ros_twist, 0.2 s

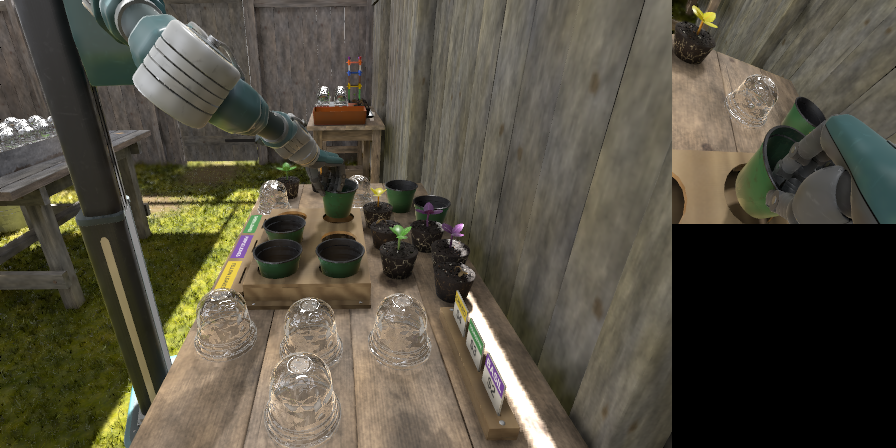R 434 -144 142, 18 15 -97, 80 56 23, 0, tips 16 38 124, 21 54 126, 4 52 124, -12 50 122, -28 51 109. Base. Camera 153 -1007 470, 31 85 -43, 94 -34 -1

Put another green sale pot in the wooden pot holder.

twist: {linear: {x: 0.004, y: 0.004, z: -0.041}, angular: {x: -0.08, y: -0.03, z: 0.00}}
gripper: {position: 0.000}
thumb: {thumb_x: 0.000, thumb_y: 0.000, thumb_z: 0.000}
index: {index_x: 0.000, index_y: 0.000, index_z: 0.000}
middle: {middle_x: 0.000, middle_y: 0.000, middle_z: 0.000}
ring: {ring_x: 0.000, ring_y: 0.000, ring_z: 0.000}
little: {little_x: 0.000, little_y: 0.000, little_z: 0.000}
cmd_vel: {linear: {x: 0.000, y: 0.000}, angular: {z: 0.00}}
